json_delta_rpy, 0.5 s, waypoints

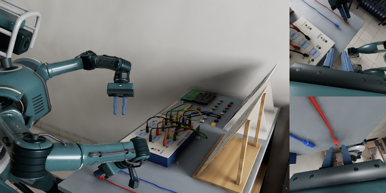R 340 -291 34, -53 54 -66, -71 -70 -1, 22. L 441 -60 145, -18 -61 -77, -96 29 -1, 22. Base. Camera 314 -1067 600, 21 91 -36, 97 -23 0

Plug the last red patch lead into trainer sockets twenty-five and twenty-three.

{"right": {"position": {"x": -3.1, "y": 3.1, "z": -21.3}, "rotation": {"roll": 2.0, "pitch": 1.7, "yaw": 0.0}}, "base": {"forward": 0.0, "left": 0.2, "turn_left": 0.0}}
